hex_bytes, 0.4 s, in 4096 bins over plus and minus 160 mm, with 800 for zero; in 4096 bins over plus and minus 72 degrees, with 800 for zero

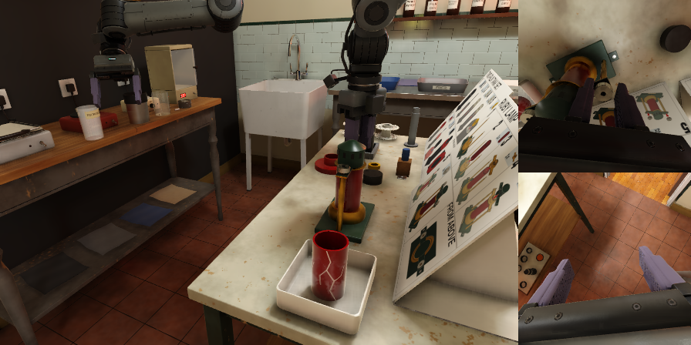R -387 164 887, 12 82 -56, -98 0 -21, 94. L 215 249 707, 0 100 0, 87 0 49, 31. Base. Camera 415, -2 40 91, 100 4 0

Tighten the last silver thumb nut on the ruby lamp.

8008008008008008000007F98007F78017FC56EAA3800800800
